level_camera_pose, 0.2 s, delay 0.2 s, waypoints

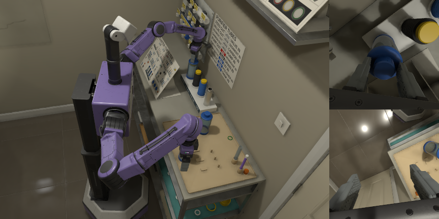R 147 966 660, 0 100 0, -1 0 100, 94. L 295 1157 1651, 0 100 0, -46 -1 -89, 50. Base. Camera 1366, 5 72 70, 100 -7 0
R537742415500600500499500600094 L574789663500600500454499411050 B500500500

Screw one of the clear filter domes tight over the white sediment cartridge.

R537741415 L574789663500600499470499404050
